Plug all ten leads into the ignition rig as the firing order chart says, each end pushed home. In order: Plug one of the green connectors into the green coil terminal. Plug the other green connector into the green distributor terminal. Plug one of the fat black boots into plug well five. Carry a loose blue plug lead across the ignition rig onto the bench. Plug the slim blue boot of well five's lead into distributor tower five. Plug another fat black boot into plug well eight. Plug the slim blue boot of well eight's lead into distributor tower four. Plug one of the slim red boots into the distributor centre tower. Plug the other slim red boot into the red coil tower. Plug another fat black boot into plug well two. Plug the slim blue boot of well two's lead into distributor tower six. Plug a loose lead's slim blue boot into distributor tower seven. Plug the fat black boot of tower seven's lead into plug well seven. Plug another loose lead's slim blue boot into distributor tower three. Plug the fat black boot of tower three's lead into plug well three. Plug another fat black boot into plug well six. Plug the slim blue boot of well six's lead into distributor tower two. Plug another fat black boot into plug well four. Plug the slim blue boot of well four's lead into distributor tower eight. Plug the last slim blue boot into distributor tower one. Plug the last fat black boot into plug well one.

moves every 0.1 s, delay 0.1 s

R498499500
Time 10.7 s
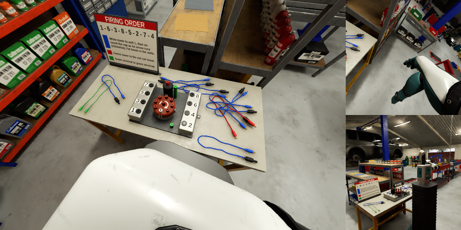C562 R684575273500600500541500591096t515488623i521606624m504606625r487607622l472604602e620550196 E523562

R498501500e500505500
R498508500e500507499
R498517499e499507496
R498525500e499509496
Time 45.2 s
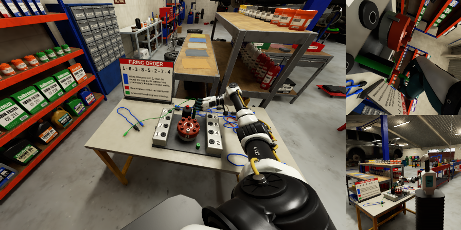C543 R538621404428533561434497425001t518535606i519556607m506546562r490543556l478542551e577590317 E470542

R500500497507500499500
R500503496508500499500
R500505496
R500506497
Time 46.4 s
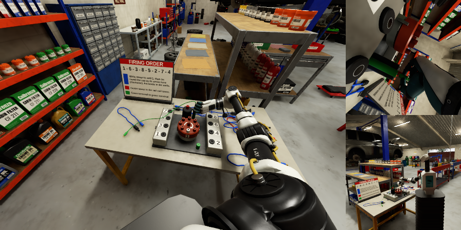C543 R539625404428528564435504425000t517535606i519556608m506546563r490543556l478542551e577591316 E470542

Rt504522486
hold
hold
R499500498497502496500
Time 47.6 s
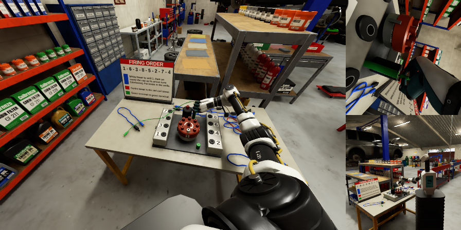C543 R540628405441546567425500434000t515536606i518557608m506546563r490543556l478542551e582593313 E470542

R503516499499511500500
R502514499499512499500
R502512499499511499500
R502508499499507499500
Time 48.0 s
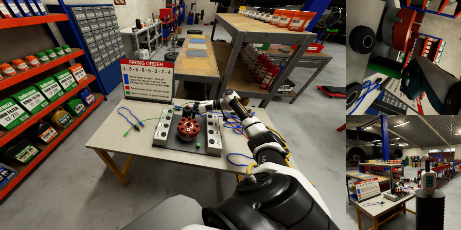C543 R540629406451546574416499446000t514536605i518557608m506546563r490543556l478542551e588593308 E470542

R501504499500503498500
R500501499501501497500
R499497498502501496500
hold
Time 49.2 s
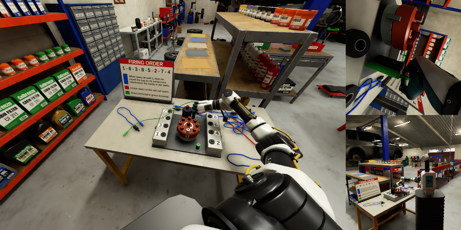C543 R539628404455547576414502448001t515535606i518557609m506546563r490543556l478542551e591591304 E470542

Rt500495500i500505499
Rt501491500i499510499m500499505r500498503l501498503
R501497497t502494500i499508499m500498507r500499503l501497504
R505491490t502497500i499504500m500498507r500498506l500499504
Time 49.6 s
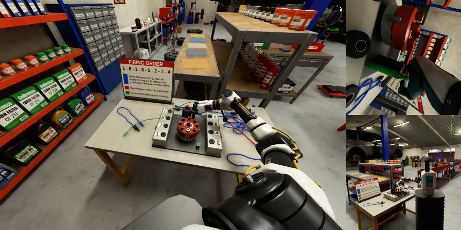C543 R539628404455547576414502448013t516527606i518566608m506544567r490542558l479540553e592591304 E470542

R509485484t501501500m500500506r500499503l500499502
R507486486m500500505l500500502
R503491492r500500502
Rl500500502
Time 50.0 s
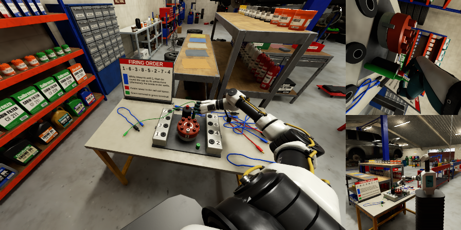C543 R542624400456547577414503449012t517527606i517567608m506543574r490541562l478540556e599582301 E470542

Rr500500502
Rr500500502l500500502
R499498499r500500502
hold
R500495498499499500500t500498500i500502500r500499501l501500501
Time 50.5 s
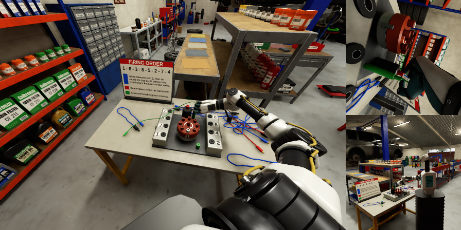C543 R542624400455547576414503448012t517528606i517567608m506543574r490541565l478540558e599582301 E470542

R501491497496497499500r500499501
R503488496492495497500t500498500
R505488494488494495500l500499501
R500482495486497493500
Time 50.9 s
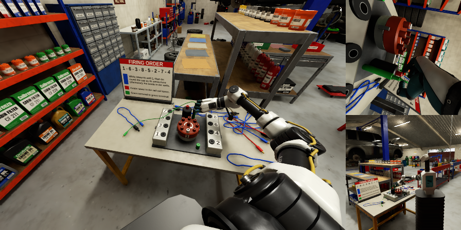C543 R543621399453553570417500444015t517526606i517569608m506543574r490540566l479540559e597582303 E470542

R491468497487503493500
R477460498490508493500
R465462497493510494500
R456468495495511495500
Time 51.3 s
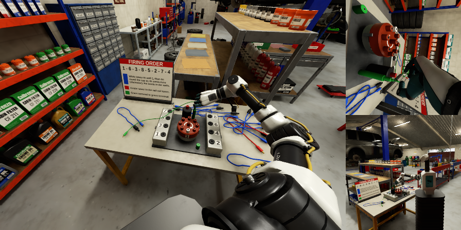C543 R538610398462569562414499448015t517526606i517569608m506544574r490540566l478539560e595581306 E470542

R454470493497512496500
R460473491498511497500
R470477491499509499500
R483485493499506500500
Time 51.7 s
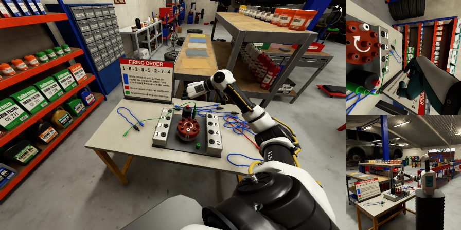C543 R522599395475573564408502462015t517526606i517569608m506544574r490540566l478539560e588588310 E470542

R493492496500503500500
hold
hold
hold
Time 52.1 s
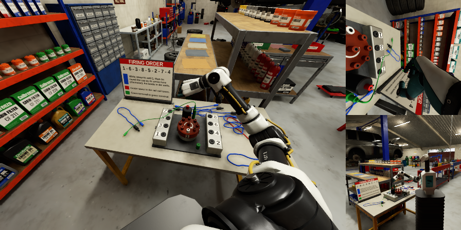C543 R520596394478573564406502466015t517526606i517569608m506544574r490540566l478539560e587589310 E470542

hold
hold
R499498498 B503503500
B511513500
B520526500
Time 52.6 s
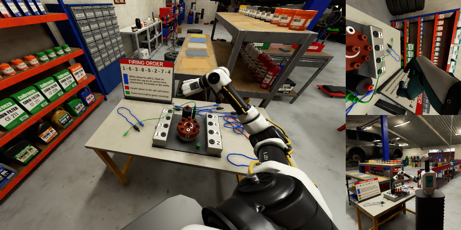C543 R519596394477573564406501466015t517526606i517569608m506544574r490540566l478539560e584589311 E470542

B528535500
B530537501
B527533501
B518522501
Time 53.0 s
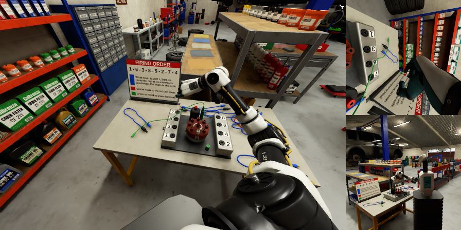C543 R519596394478573564406502465015t517526606i517569608m506544574r490540566l478539560e586589310 E470542

hold
hold
R507498497
hold
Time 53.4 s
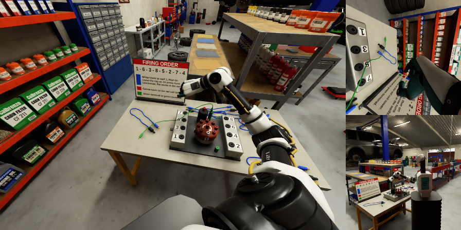C543 R521596394478573564406502466015t517526606i517569608m506544574r490540566l478539560e589588309 E470542

hold
hold
hold
hold
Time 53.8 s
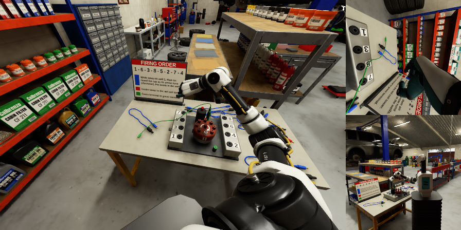C543 R519596394478573564406502466015t517526606i517569608m506544574r490540566l478539560e587589310 E470542

hold
hold
R491496496497502500500
R481494494493503500500
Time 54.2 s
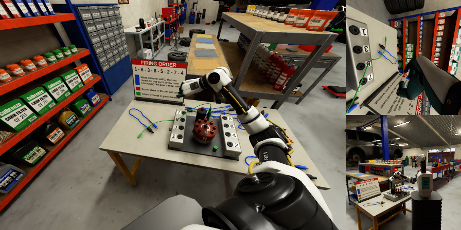C543 R519596394478574564406501466015t517526606i517569608m506544574r490540566l478539560e585590311 E470542

R471499492488506500500
R464505491484508500500
R460508491483509499500
R460506492483510499500
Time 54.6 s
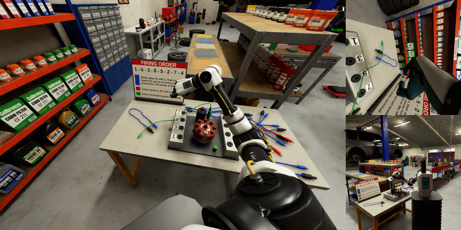C543 R508598391482584551403495474015t517526606i517569608m506544574r490540566l478539560e565601317 E470542

R460506492483510499500
R459507492483510499500
R459509493483509498500
R459510493483509498500
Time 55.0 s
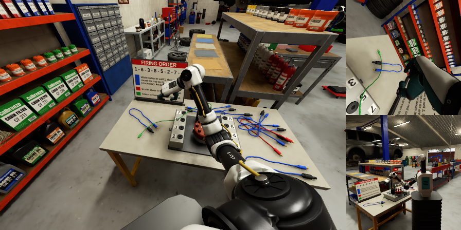C543 R492602388489594531401492490015t517526606i517569608m506544574r490540566l478539560e540605320 E470542

R459513492483509498500
R459517491483510498500
R460520491483510498500
R461521492484510499500
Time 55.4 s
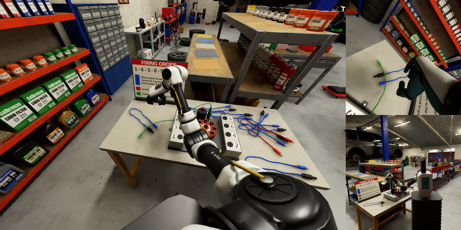C543 R476609385494599508400493505015t517526606i517569608m506544574r490540566l478539560e521604319 E470542

R461522492484510499500
R462524491484510499500
R464530490485509499500
R468535490487508500500
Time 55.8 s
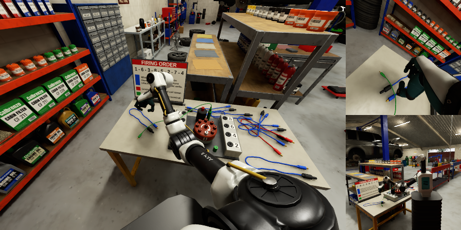C543 R460619381494599485402497520015t517526606i517569608m506544574r490540566l478539560e509601317 E470542

R479533491491505500500
R490526494496503500500
R497513496
hold
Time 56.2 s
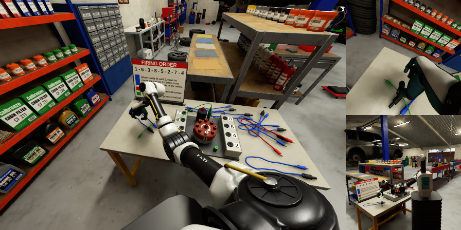C543 R453632378493596474403500526015t517526606i517569608m506544574r490540566l478539560e507602314 E470542

hold
R500498499500500500500
hold
hold
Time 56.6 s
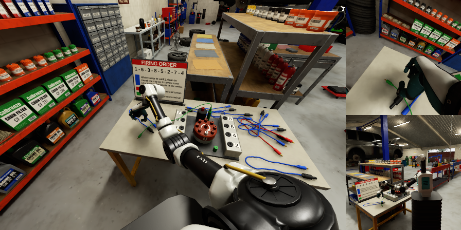C543 R452632378493596474404500526015t517526606i517569608m506544574r490540566l478539560e507602314 E470542

R500514497501507500500
R500530495501513500500
R500540492501515500500
R499535493501514500500
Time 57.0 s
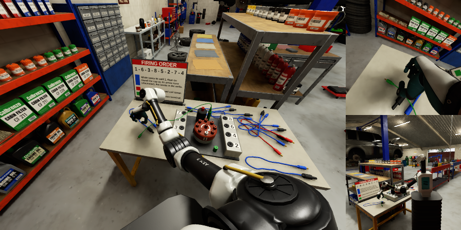C543 R452640378490597476407500537015t517526606i517569608m506544574r490540566l478539560e508610308 E470542

R499523494501509500500
hold
hold
R500499499
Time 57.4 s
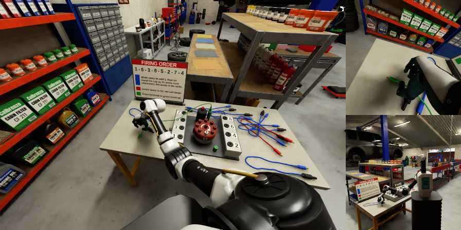C543 R452648376488597478412499547015t517526606i517569608m506544574r490540566l478539560e508613304 E470542

hold
R499502496501501499500
R498509490504502497500
R496517486506503496500
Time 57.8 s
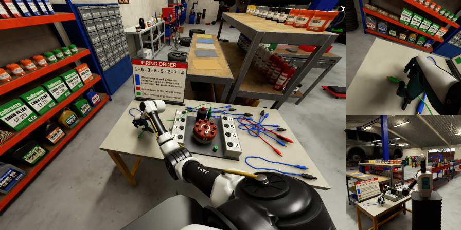C543 R452651375489597480412500548015t517526606i517569608m506544574r490540566l478539560e508615302 E470542

R495522487505502497500
R496522491
R498518495
R499511497
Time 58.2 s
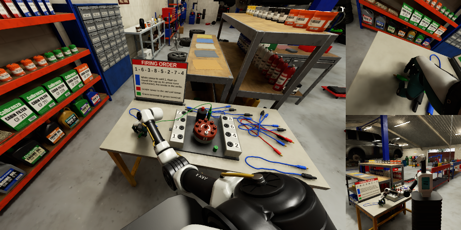C543 R451659372492598484413501549015t517526606i517569608m506544574r490540566l478539560e507618297 E470542

R500505498
hold
hold
Rt501505500i501495500
R499498499
